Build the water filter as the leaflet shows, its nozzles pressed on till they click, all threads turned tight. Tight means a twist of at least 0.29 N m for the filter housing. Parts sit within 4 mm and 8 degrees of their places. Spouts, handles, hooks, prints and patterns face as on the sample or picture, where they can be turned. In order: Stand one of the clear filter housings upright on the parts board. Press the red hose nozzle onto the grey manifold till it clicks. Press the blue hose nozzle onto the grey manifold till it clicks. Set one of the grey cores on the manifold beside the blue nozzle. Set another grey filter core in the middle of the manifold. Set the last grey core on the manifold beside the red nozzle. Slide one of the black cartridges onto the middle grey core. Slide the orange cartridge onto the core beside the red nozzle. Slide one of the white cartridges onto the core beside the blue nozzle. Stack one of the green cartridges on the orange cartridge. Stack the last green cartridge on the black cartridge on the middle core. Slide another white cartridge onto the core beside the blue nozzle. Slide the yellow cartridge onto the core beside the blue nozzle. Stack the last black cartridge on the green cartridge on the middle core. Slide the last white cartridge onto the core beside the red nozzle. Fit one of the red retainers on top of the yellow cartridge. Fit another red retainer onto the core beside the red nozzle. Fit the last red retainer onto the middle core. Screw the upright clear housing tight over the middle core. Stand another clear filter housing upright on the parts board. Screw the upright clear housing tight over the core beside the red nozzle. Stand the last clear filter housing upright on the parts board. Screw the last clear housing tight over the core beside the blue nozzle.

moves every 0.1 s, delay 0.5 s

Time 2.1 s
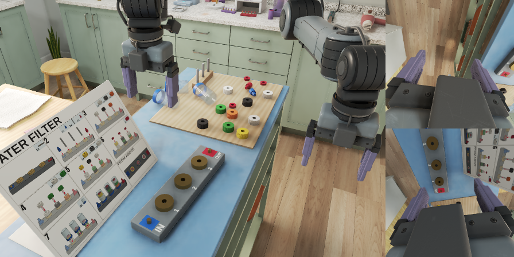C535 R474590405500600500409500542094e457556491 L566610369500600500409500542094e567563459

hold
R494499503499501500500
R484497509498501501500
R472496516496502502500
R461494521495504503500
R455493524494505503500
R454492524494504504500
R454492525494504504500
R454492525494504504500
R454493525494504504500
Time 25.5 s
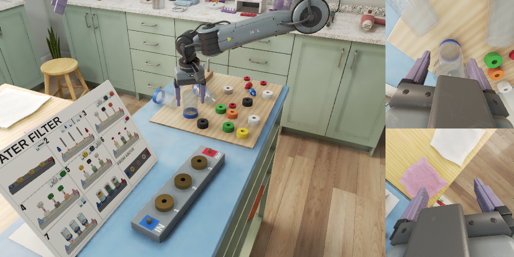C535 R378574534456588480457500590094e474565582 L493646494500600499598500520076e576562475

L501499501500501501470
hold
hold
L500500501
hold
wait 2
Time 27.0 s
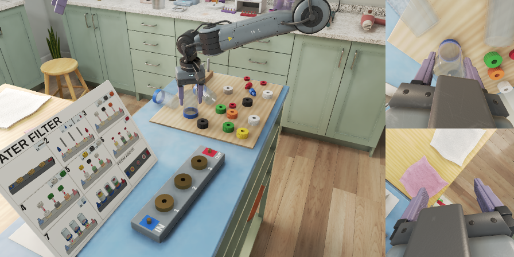C535 R378574534456588480457500590094e474565581 L493645495499600500598501519056e577562474

L499501500
L500501500
hold
hold
hold
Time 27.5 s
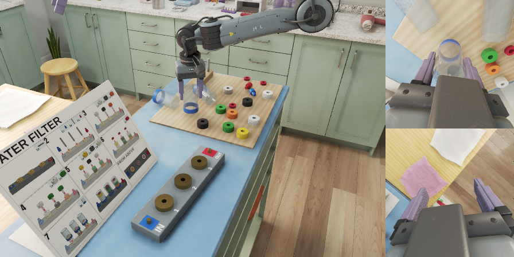C535 R378574534456588480457500590094e474565581 L494640495499600500598501519056e579562475

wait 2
L500507500
L500514500
L499513500
L500508500
L500504500
hold
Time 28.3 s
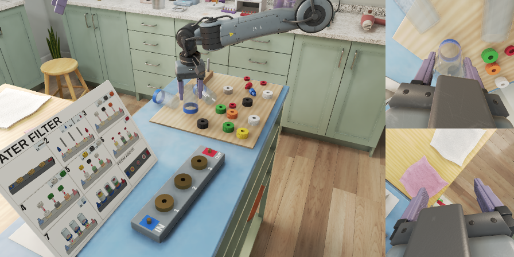C535 R378574534456588480457500590094e474565582 L493641495499600500598501519056e578562475

hold
hold
L500501500500500500520
hold
hold
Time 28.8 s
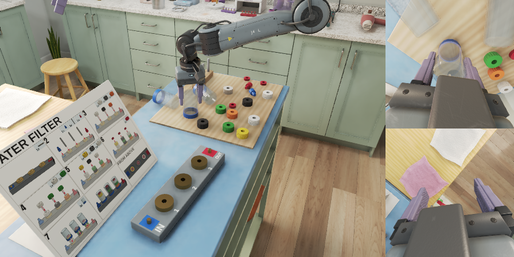C535 R378574534456588480457500590094e474565582 L493645495500600500598500519056e577562474

hold
hold
hold
hold
hold
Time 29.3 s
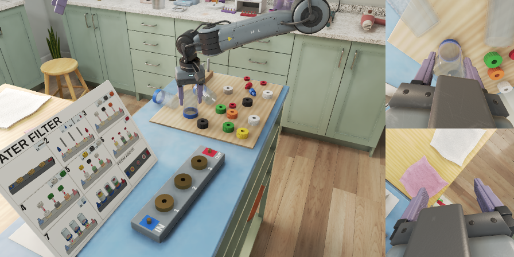C535 R378574534456588480457500590094e474565581 L493646495500600500598500519067e577562474

L500489500
L501476501501501500500
L505464506505506500500
L512460513508511501500
L525474522510513501500
L536491530511514500500
L540503535511514499500
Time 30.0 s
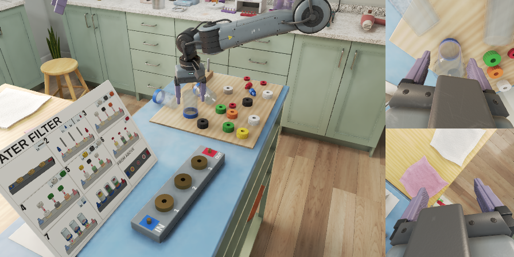C535 R378574534456588480457500590094e474565581 L493641495499600500598500519076e579562476

L540509535511514499460e524481533
L541511534511514499460e520481532
L542511536511514498460
L541511535511514497500
L541511533511514497500
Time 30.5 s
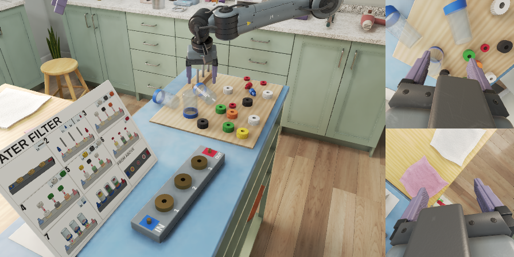C535 R378574534457588480457500590094e474565581 L508630508501598519600500495076e593556498

L542511534511514496472
L542510533510514495500
L542510533510514495500
L540511531510514495500
L530513523507511495500e497501501
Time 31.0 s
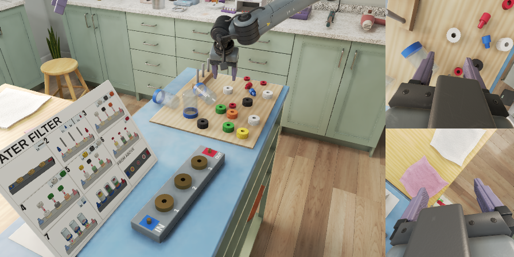C535 R378574534456588480457500590094e474565581 L528635525511593536596500471053e600548509

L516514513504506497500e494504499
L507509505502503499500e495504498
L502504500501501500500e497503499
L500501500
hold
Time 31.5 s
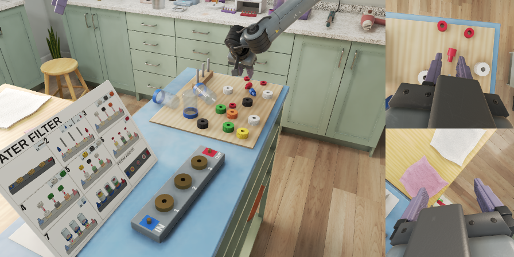C535 R378574534456588480457500590094e474565582 L552642543531582547584500446032e602546513

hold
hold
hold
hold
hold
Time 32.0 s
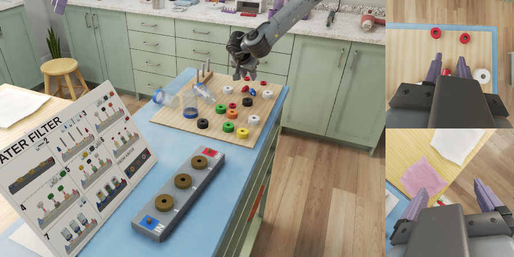C535 R378574534456588480457500590094e474565582 L553645545533581548583500444032e601547512

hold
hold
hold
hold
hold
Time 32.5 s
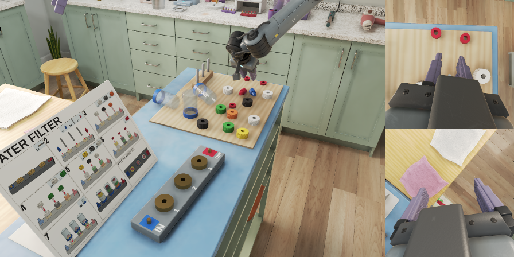C535 R378574534456588480457500590094e474565582 L553645544533581548583500444032e601547512

hold
L496498493
L491496485
L485494476
L483494471
L487500477
L493507487
L498507495500501499500
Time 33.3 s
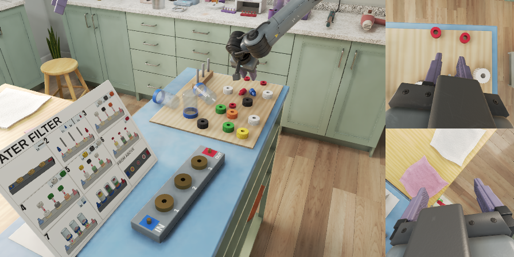C535 R378574534456588480457500590094e474565582 L553644543533581548583500444032e601547513

L499504498
hold
hold
hold
hold
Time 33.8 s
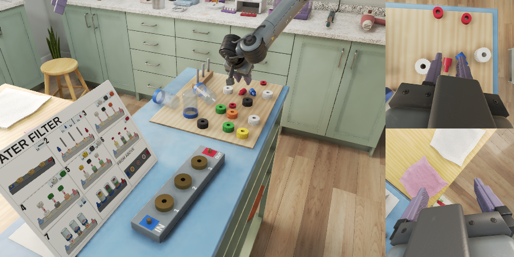C535 R378574534456588480457500590094e474565582 L546644532533581548583500444032e591549520

L500507500
L499514500
L499519500
L499521501500501501500
L500518500
L500512499
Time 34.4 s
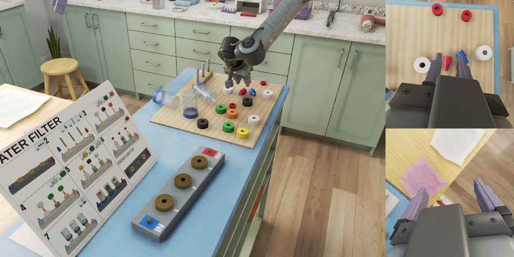C535 R378574534456588480457500590094e474565582 L546645531534581548582500443032e590550519

L499505500
hold
L500500500
L500500500500500500481
hold
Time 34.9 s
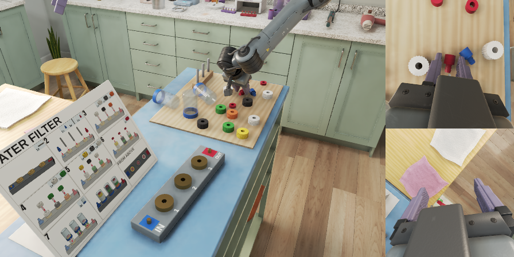C535 R378574534456588480457500590094e474565582 L546655532534581548582500442032e590555508

hold
hold
hold
hold
hold
hold
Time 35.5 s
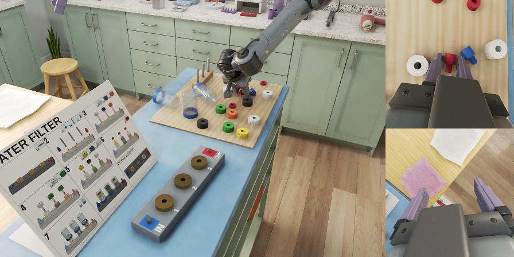C535 R378574534456588480457500590094e474565582 L545656532534581548582500442031e590555508

L500490500499499501500
L499480498497498502500
L497476493493494504500
L493476485489491506500e533483495
L489483476487489507500
L485492470487489508500
L484498465487489507500
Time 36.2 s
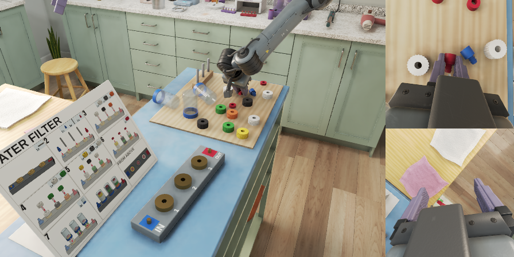C535 R378574534456588480457500590094e474565582 L545654531533582548582500443022e591554508

L484500465487489506500
L484501465486489506500
L485500464485490505500
L486500464485489504500e498500457
L486500465485489504500e492502460
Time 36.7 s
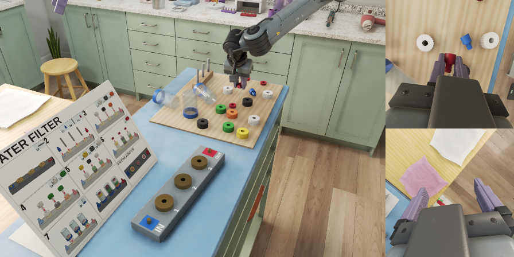C535 R378574534456588480457500590094e474565581 L540644519515594532591500459022e607547497

L486499465485489503500
L486499463485489502500
L486499463485489502500
L487499464485489501500
L488499464484489500500
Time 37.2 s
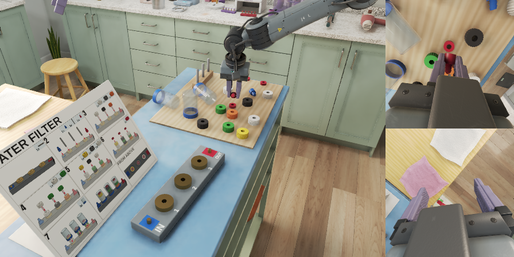C535 R378574534456588480457500590094e474565582 L532644502503599510597500476022e609547478

L487499465485489500500
L488499464485489499500
L489498465485489498500
L488498465485489497500
L489498465485489497500
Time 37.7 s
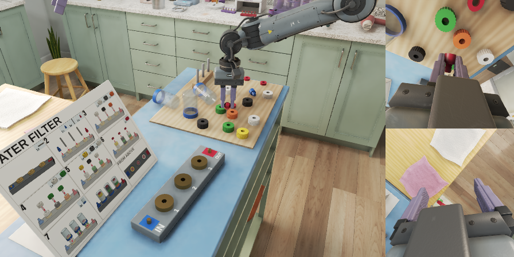C535 R378574534456588480457500591094e474565582 L525644482499598482600500497022e597551457

L489497466485489496500
L489496465485489496500
L489496466486489495500
L490497467486489495500
L490497467486489494500
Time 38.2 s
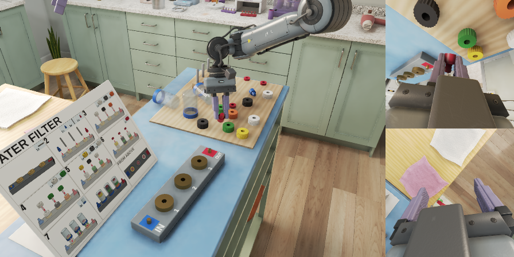C535 R378574534456588480457500591094e474565582 L518643461509588453598500519022e567553440

L490498469487490494500e475503510
L493503478490492495500
L496508488494494497500
L500507496497497498500
L500503499
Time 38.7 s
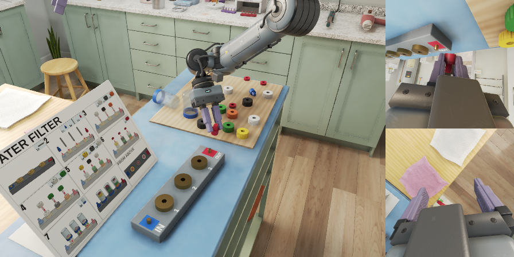C535 R378574534456588480457500590094e474565582 L512641442528570434592501539022e550553440

hold
L500501500
hold
hold
hold
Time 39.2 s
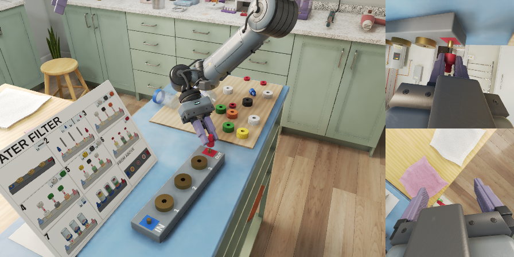C535 R378574534456588480457499590094e474565582 L509643433540559430587500550022e544555446

L499502500
L498505499
L498507500
L499507500
L500506500
L501505500
L500503500
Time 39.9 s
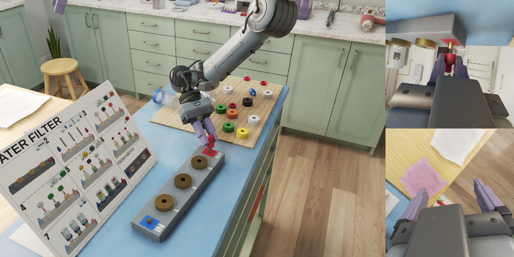C535 R378574534456588480457500590094e474565581 L509644433540559430587500550022e544556448

hold
hold
L500506500
L500511501501501501500
L501514501502501501500
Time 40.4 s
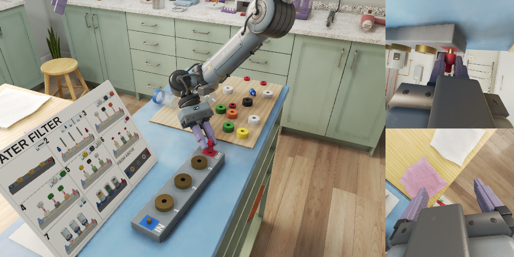C535 R378574534456588480457500590094e474565581 L509647433540558429587500550022e544557450

L502515502503501501500
L502514502
L502514502
hold
hold
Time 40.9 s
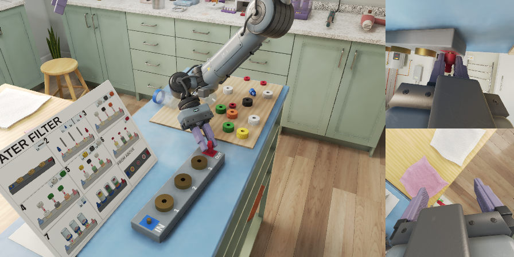C535 R378574534456588480457500590094e474565581 L509649433540558429587500549022e544558454

L501506501502501501500
L500500501500500500500
L500498501
hold
hold
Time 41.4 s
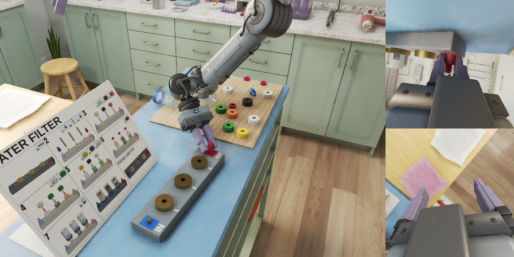C535 R378575533456588480457500590094e474565581 L509649433541558429587500550022e544559454

hold
L500498501500500500517
hold
hold
hold
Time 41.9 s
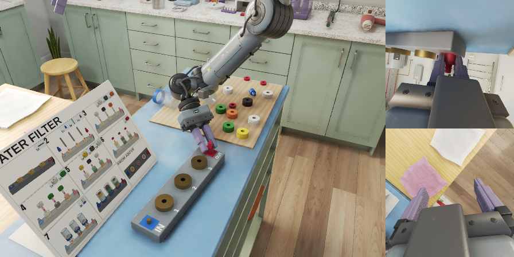C535 R378574534456588480457500590094e473565582 L509649433540558429587500550022e544559453

hold
hold
hold
hold
hold
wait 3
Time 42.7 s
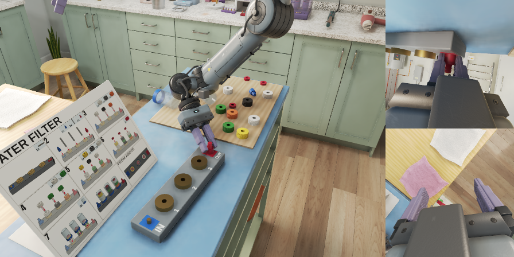C535 R378574534456588480457500590094e474565582 L509649433540558429587500549022e544558453

L499490500501500500500
L499480502503501502500
L504475508508502505500
L511477520513503507500e519485467
L516487531515503507500
L518498537516503507500
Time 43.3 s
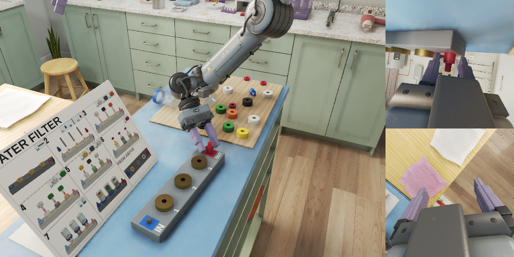C535 R378574534456588480457500590094e474565581 L509648433540558429587500550039e544558451

L519504541516504508500
L520504541516504508500
L519504541516503507500
L518504540516503507500
L518504538515504507500
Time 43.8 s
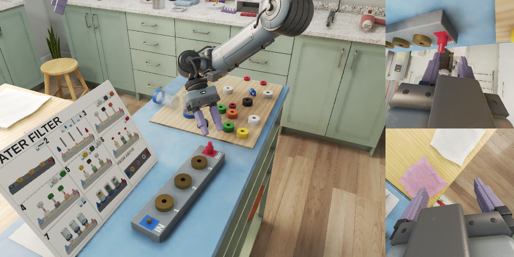C535 R378574534456588480457500590094e474565581 L513638443530575441589500545039e556552438

L518503536514504506493e565496551
L517502536515503506500e563487554
L517502537515503507500e558480558
L519503539516503507500e549476564
L520503541517503506500e540473568
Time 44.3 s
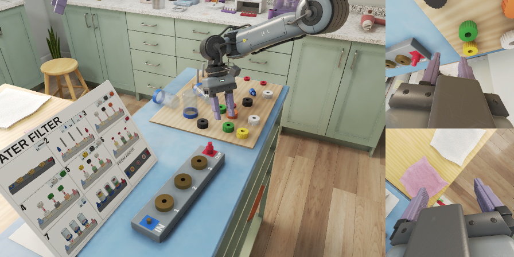C535 R378574534456588480457500590094e474565581 L522640464516592464592500540039e577555448

L521502541517504506500e528473565
L521501541517504506500e518474559
L521501541517503506500e509478549
L520501541517503505500e503483538
L520500541517504505500e500489526
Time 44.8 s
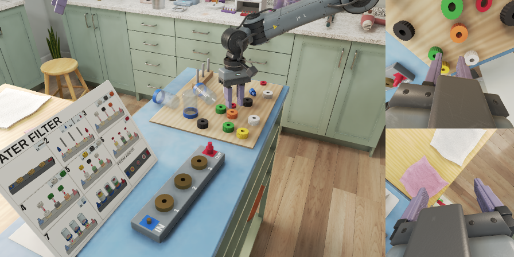C535 R378574534457588480457500590094e474565581 L533641486502600494594500533032e612544486

L520500542518504505500e499494516
L521500542518504504500e498498508
L521499541518504504500e499500501
L516502533515503503500e497505497
L510508521511503502500e494510494
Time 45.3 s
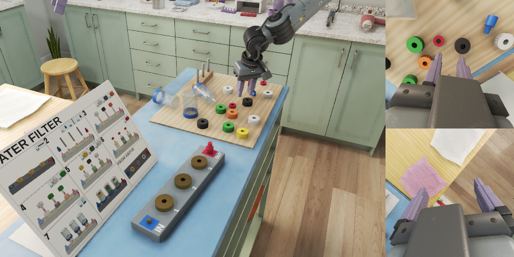C535 R378574534456588480457500590094e474565581 L543642506493597523596500528032e617535507

L504509510507502502500
L501506503
hold
hold
hold
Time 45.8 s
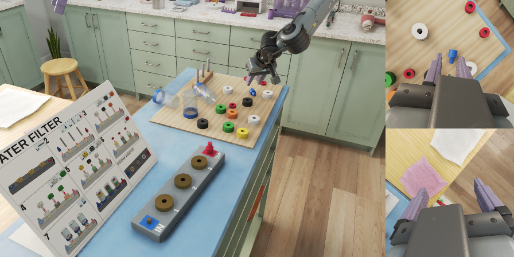C535 R378574534456588480457500590094e474565581 L554642528489585552598500522032e617533511

hold
L500501499
L500507499
L500513500
L500518500
L501521500
L500518500
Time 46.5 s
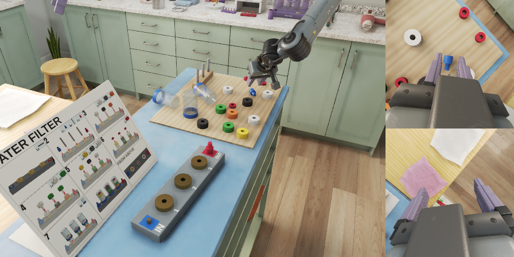C535 R378574534456588480457500590094e474565581 L555645530488581557598500520032e615536510

L500512500
hold
L501502500
L500500500500500500481
L500500500
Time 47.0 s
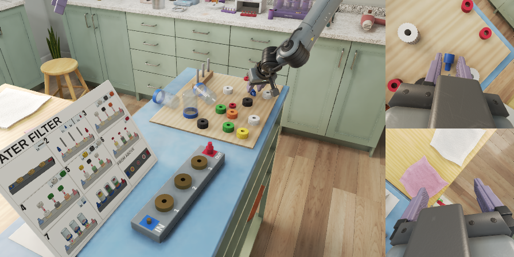C535 R378574534456588480457500590094e474565582 L555653530488581557598500520032e611541507

hold
hold
hold
hold
hold
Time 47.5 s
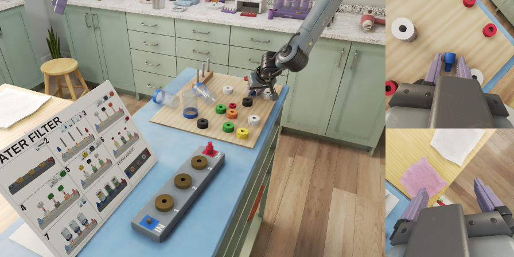C535 R378574534456588480457500590094e474565581 L555656530488581557598500520032e611542507

hold
L500488500e505493506
L499475499499500499500
L498464493495502498500
L494459484490504498500
L486467471488505498500e511487502
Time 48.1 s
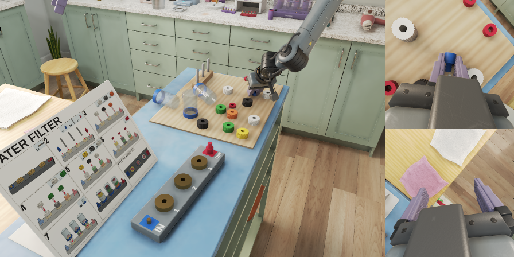C535 R378574534456588480457500590094e474565581 L555656530488581557598500520022e611542507

L479480460488505498500e499503496
L475491452488505499500e492515488
L475498450487505499500e488520484
L475500450487505499500e486521483
L475500450488505499500e484520482
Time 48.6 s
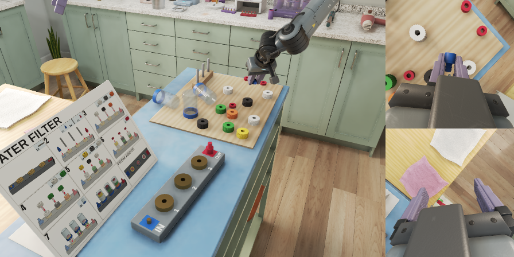C535 R378574534457588480457500590094e474565581 L552638523493588547599500515022e618533510

L475499449488505499500e484519479
L474499449487505499500e485518475
L474499450487505500500
L474499450487505500500
L475498450487505500500
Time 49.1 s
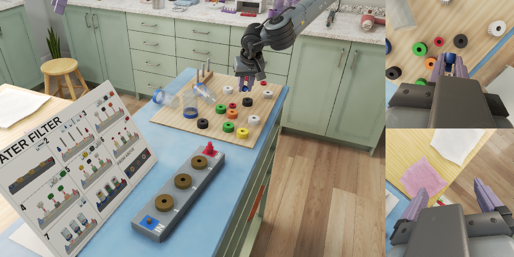C535 R378574534456588480457500590094e474565582 L539636496498597526600500506022e612542502

L474498450488505501500
L474498450488505501500
L474498450487505501500
L474498450487505502500
L474498449488505502500e484496455
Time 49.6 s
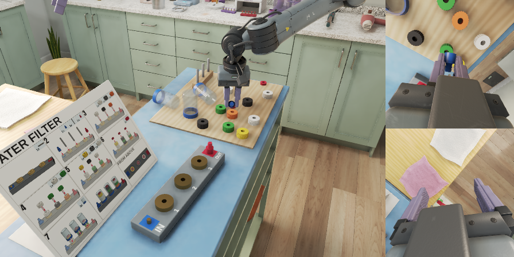C535 R378574534456588480457500590094e474565582 L525635468501600502600499496022e604551484

L474497450488505502500
L473497451488505502500
L474497450488506502500
L473497450488506503500
L473497451488505503500
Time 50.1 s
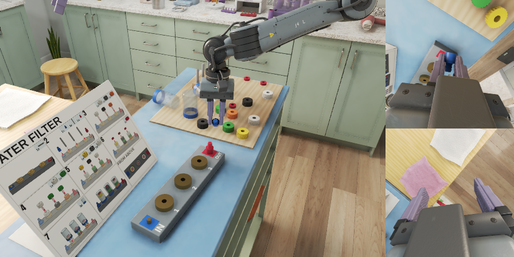C535 R378574534456588480457500590094e474565582 L510634440497598478599500487022e595552458

L473496451488505503500
L473496451488505504500
L474496451488505504500
L473496451488505504500e476495486
L472496452488505504500
